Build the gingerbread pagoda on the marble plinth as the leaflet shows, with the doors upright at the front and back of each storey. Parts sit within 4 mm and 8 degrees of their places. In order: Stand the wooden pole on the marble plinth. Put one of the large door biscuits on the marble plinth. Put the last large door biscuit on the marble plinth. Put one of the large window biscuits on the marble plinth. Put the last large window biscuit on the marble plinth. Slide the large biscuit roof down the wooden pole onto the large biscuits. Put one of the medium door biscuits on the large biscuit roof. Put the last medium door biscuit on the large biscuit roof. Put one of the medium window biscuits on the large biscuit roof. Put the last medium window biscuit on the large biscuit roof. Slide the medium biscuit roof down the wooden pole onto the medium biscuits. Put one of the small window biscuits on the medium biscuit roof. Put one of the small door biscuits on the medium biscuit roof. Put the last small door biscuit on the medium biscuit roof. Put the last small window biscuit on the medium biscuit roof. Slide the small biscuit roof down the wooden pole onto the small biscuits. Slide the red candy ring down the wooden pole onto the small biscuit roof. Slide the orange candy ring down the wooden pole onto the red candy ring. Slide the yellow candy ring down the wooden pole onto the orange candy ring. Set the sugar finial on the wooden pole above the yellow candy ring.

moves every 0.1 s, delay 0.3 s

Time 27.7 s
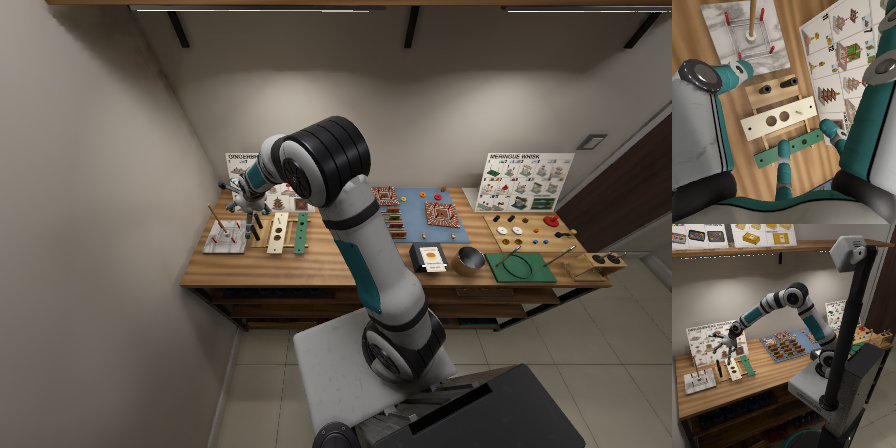C552 R417666397464587535585515551093t500440647i613464629m530542647r470541647l387463629e494551314

R549516516490475483500t500510500m497495500r503496500
R548518516489475486500t500511500m498496500r502497500
R547518515488475488500t500511500
R545517515488476491500t500501499i499500501m498497499r502497499
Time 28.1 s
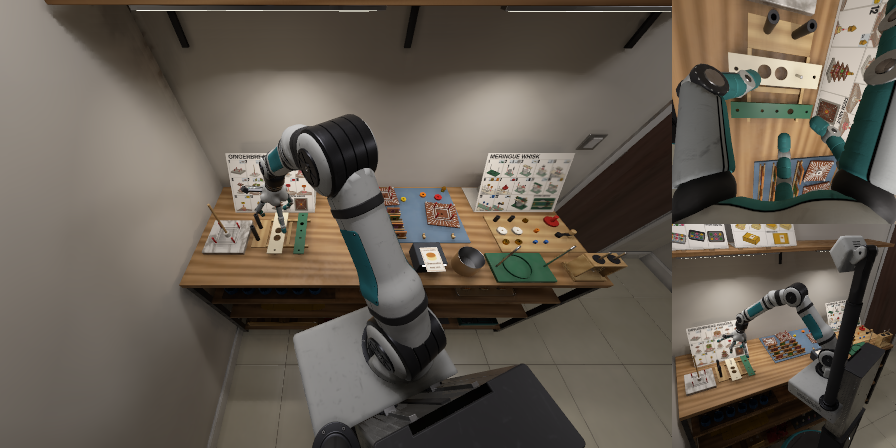C552 R439673403481597514564502577068t500451647i613464629m523532647r477532647l387463629e497556323

R542517514487478494500t500501500i500499500m499500500r500499500
R541517514486479496500t500503500
R539517513486479498500t500502500m499499500r501499500
R537516512487481500500t500499500m501500500r500501500
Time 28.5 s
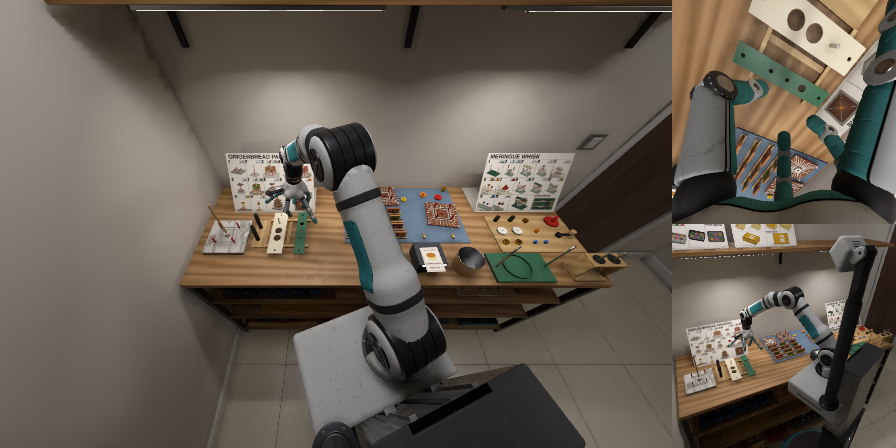C552 R456680408492599494537509592060t500459646i613464629m522529647r478530646l387463629e499563332

R533514511488483501500t500502500r500501500
R526511509490487502500t500504499i499501501m499498499r502498499l501501501
R515506504495493501500t500507498i497501503m496495498r504495498l503501503
Rt500500501i500501500m500501500r499500500l500500499
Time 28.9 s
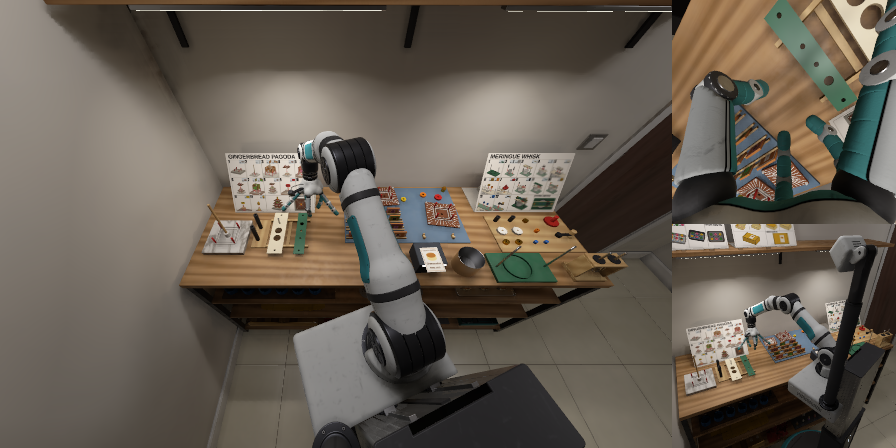C553 R473687414499596470506530595060t500460646i613463629m522529647r478530647l387463629e504580346

R501498498500500500500t500499501i501500499r498502501
hold
Ri503499497l498499498
Rl498499498 B501502500
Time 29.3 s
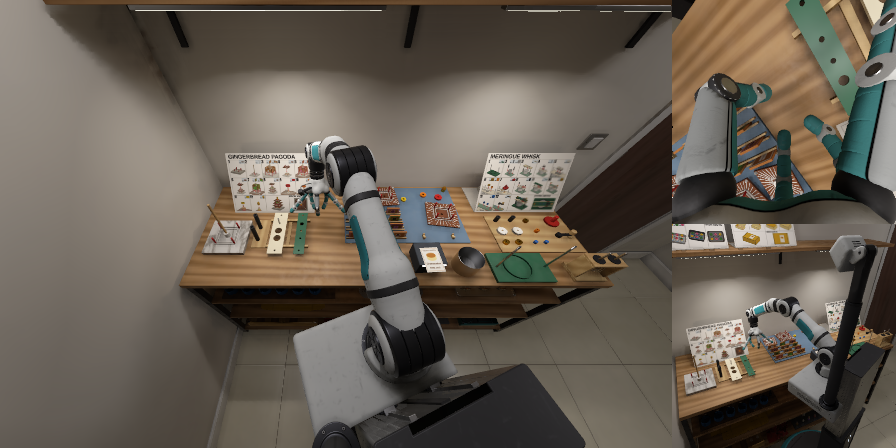C552 R477689415500594466500534594056t500463646i611464631m521529646r479529646l390464631e505584349

B505511500
Rl496499496 B512525500
B517535500
B517537500
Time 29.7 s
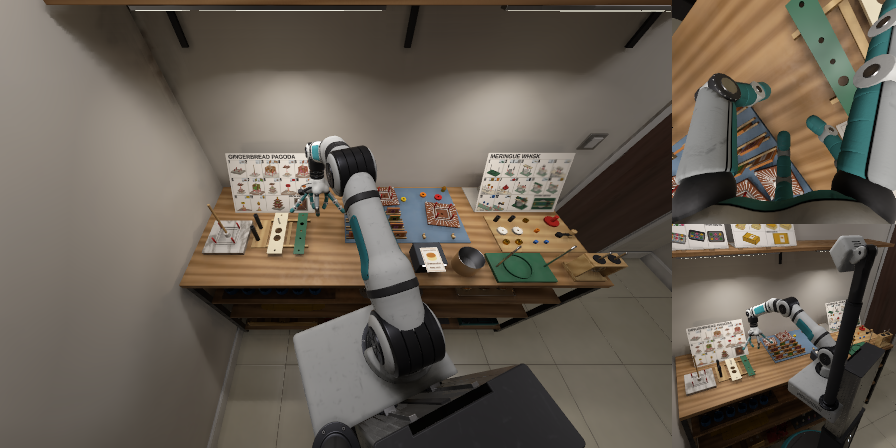C552 R476689415500594466500534594058t500463646i611464631m522530646r478530647l391464632e503585349

B513528501
B506513500
B501502500
B499500500
